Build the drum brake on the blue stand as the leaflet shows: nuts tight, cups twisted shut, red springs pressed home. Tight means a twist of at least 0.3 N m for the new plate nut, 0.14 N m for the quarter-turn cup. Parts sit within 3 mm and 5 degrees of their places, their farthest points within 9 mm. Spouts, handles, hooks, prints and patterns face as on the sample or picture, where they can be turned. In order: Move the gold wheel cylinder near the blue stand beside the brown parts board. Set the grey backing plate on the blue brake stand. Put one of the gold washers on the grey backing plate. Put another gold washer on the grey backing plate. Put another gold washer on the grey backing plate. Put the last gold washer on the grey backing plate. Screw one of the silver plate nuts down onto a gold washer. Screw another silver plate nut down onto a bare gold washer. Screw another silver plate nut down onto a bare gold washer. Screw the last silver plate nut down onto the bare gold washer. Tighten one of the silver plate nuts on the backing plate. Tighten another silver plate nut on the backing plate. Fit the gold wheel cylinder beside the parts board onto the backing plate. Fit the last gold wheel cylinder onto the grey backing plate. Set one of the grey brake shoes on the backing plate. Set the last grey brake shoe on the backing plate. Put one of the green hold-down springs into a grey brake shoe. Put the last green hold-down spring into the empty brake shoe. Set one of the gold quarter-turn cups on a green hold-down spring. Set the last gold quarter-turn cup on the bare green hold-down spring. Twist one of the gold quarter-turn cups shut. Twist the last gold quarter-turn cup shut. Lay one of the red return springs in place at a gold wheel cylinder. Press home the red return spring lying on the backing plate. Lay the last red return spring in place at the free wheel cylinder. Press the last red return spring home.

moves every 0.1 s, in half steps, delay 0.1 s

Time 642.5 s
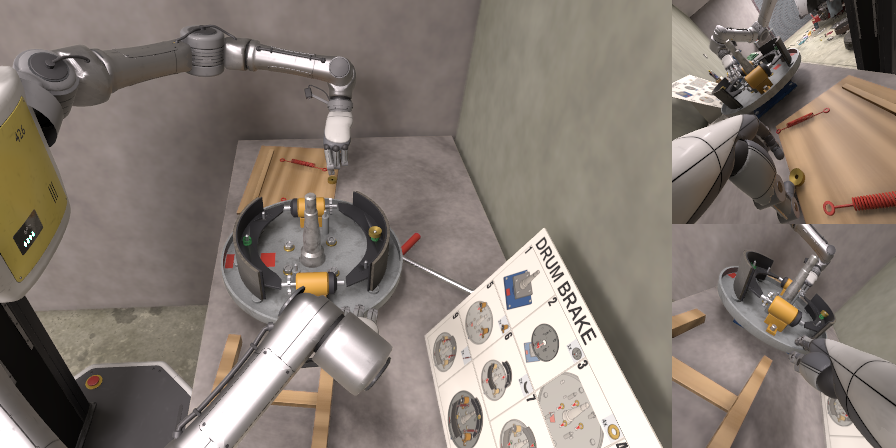C541 R505682367500600501511499599039t531605601i529655605m505666610r481656605e435651294 L497689525500600500504500600020t515475622i517424623m507453580r489457571e419618543

L499496496
hold
hold
hold
L498514497
L498528497
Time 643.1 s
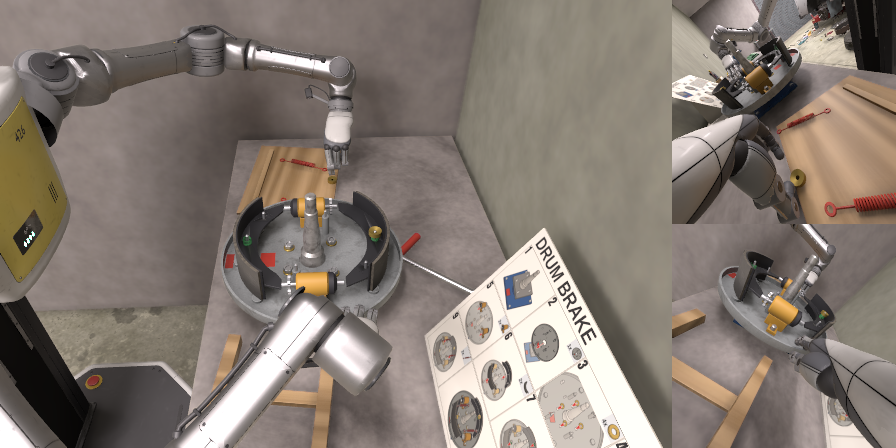C541 R505682367500600501511499599039t531605601i529655605m505666610r481656605e435651294 L498690524500600500504500600020t515475622i517424623m507453580r489457571e419619543

L498536497
L499534498
L499530498
L498524497
L497514500
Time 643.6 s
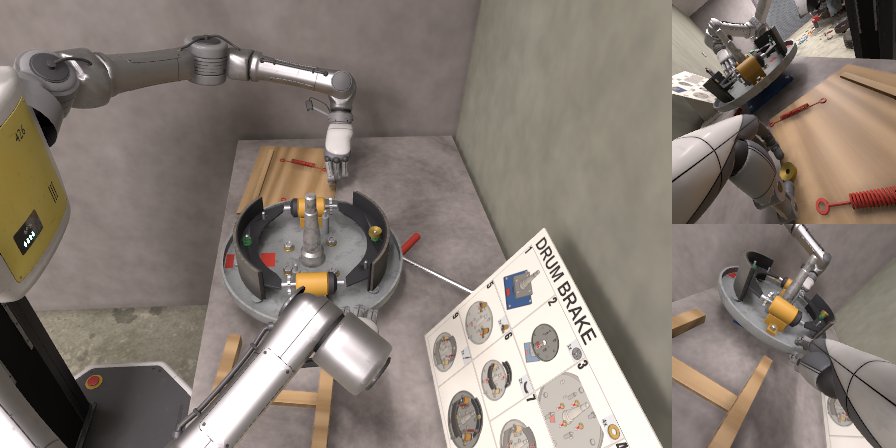C541 R505682367500600501511499599039t531605601i529655605m505666610r481656605e435651294 L498699524500600500504500600020t515475622i517424623m507453580r489457571e420624541

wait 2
Rm500496504 Lt500499501i500501501
Lt501495501i500504501
hold
Lt501495500i501505500
Lt501494500i501505500
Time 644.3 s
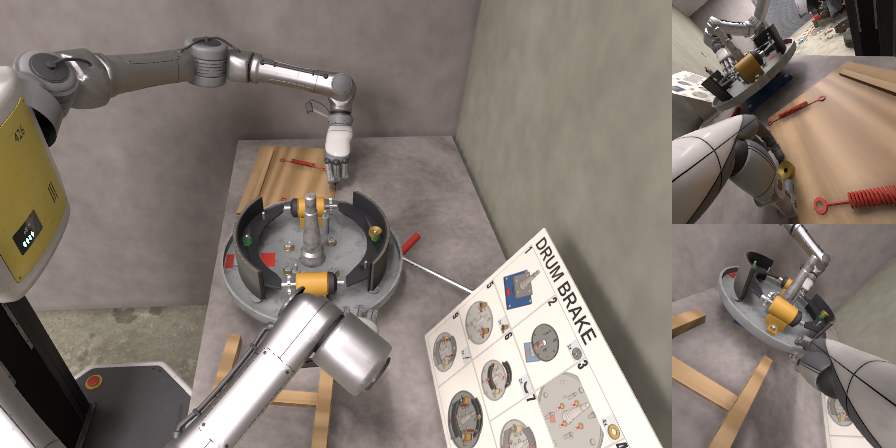C541 R505682367500600501511499599039t531605601i529655605m505665610r481656605e435651294 L498699524500600500504500600015t516471623i517427623m507453580r489457571e420624541

hold
Lt501495500i500504501
Rm500496505 Lt500498499i500502499
Lt500495498i500505498m500500497r500500497
Li501505498
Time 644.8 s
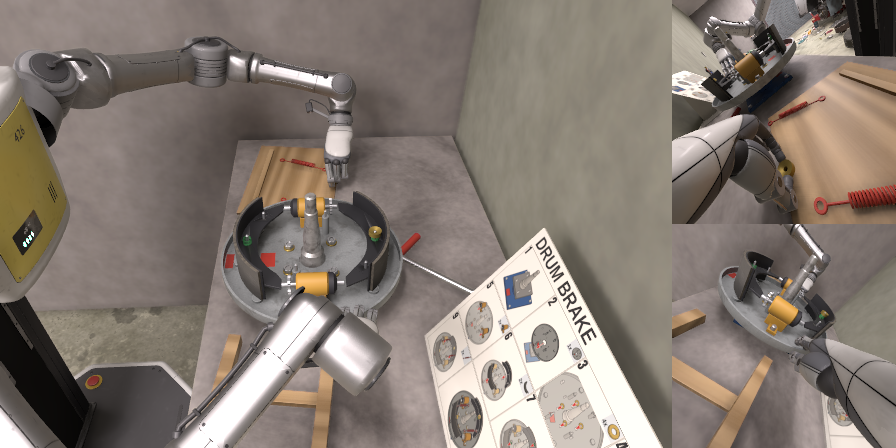C541 R505682367500600501511499599039t531605601i529655605m505666610r481656605e435651294 L498699524500600500504500600010t517468622i518430623m507453579r489457571e420624541

Lt500494498i501506498m500500496r500500497
Lt500494499m500500497r500500497
Lt500494499m500500497r500500497
Rm499497504 Lt500495499i501505499m500500497r500500497
Lt500495499m500500497r500499497
